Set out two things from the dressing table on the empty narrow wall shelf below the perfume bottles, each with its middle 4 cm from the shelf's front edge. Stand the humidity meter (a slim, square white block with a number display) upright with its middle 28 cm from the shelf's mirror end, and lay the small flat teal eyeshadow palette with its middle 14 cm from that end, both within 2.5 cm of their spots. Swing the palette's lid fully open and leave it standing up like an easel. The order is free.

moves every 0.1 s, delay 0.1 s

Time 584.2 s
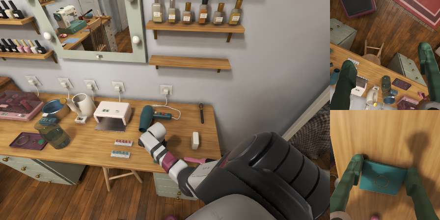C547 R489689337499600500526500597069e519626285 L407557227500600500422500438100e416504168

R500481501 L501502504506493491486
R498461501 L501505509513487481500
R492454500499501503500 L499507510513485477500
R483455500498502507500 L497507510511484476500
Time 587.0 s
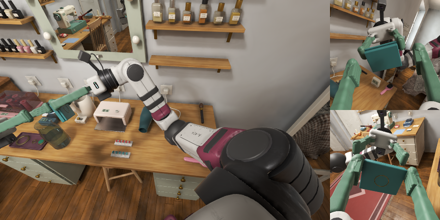C547 R423573320413520454471555579069e508604316 L414575314587480545529446421086e405592245

L499500499
hold
L499500500500500500500
R500500500
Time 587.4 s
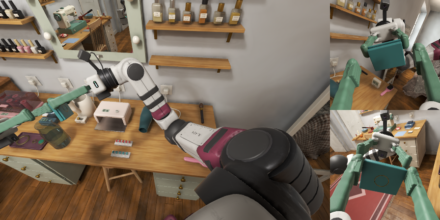C547 R423573320413519454470554579069e508604317 L413575315587480546529445422086e405592246

L505499503
L515496508
L521495510500500501500
L519496510
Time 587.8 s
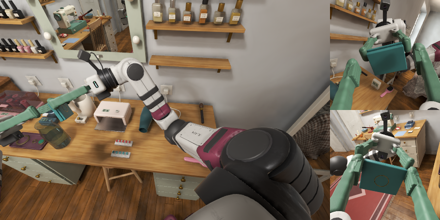C547 R423573320413519454470554579069e508604317 L419574318587481546530446421086e408594247

L512498506
L504499502
hold
L499500499
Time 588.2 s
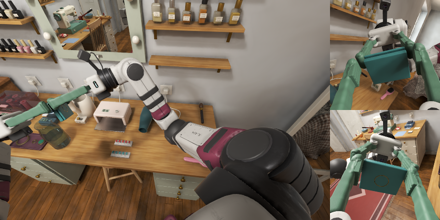C547 R423573320413519454470554579069e508604316 L422573319587481546530446422086e409595247

L500500500500500500472
hold
hold
hold
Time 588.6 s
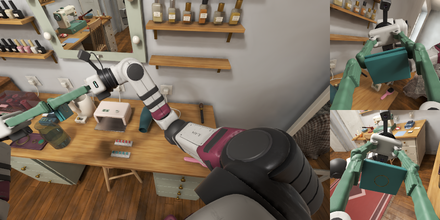C547 R423573320413519454470554579069e508604316 L422573320587481546530446422086e409595248

L500500499
hold
hold
hold
